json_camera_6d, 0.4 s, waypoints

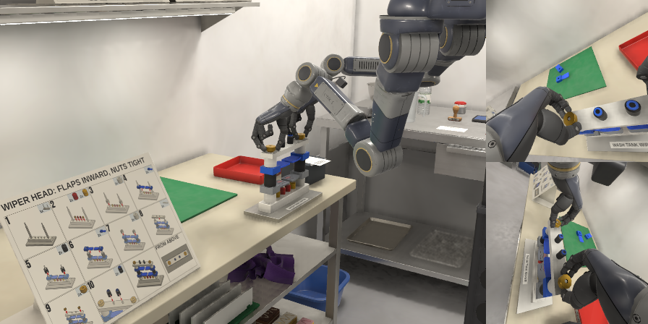R 179 -86 1812, 0 96 28, -92 11 -39, 25, tips 7 26 123, 25 65 125, 5 68 125, -10 43 56, -22 42 51. L 77 -44 1668, -1 96 28, 97 7 -22, 23, tips 27 -26 124, 20 -68 126, 4 -61 123, -10 -43 56, -22 -42 51. Base. Camera 1509, 0 -96 -28
{"right": {"position": [0.179, -0.086, 1.812], "rotation": [0.403, 0.258, -0.878, -0.915, 0.109, -0.388], "gripper": 0.025, "thumb": [0.007, 0.026, 0.123], "index": [0.025, 0.065, 0.125], "middle": [0.005, 0.068, 0.125], "ring": [-0.010, 0.043, 0.056], "little": [-0.022, 0.042, 0.051]}, "left": {"position": [0.077, -0.044, 1.668], "rotation": [0.234, -0.269, 0.934, 0.972, 0.071, -0.223], "gripper": 0.023, "thumb": [0.027, -0.026, 0.124], "index": [0.020, -0.068, 0.126], "middle": [0.004, -0.061, 0.123], "ring": [-0.010, -0.043, 0.056], "little": [-0.022, -0.042, 0.051]}, "base": [0.000, 0.000, 0.000]}

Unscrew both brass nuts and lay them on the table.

{"right": {"position": [0.180, -0.086, 1.813], "rotation": [0.401, 0.258, -0.879, -0.916, 0.111, -0.385], "gripper": 0.036, "thumb": [0.013, 0.021, 0.124], "index": [0.024, 0.072, 0.126], "middle": [0.006, 0.072, 0.125], "ring": [-0.010, 0.041, 0.063], "little": [-0.022, 0.040, 0.055]}, "left": {"position": [0.079, -0.045, 1.671], "rotation": [0.242, -0.270, 0.932, 0.970, 0.072, -0.231], "gripper": 0.037, "thumb": [0.016, -0.022, 0.124], "index": [0.023, -0.072, 0.126], "middle": [0.005, -0.074, 0.125], "ring": [-0.010, -0.041, 0.063], "little": [-0.022, -0.040, 0.055]}, "base": [0.000, 0.000, 0.000]}
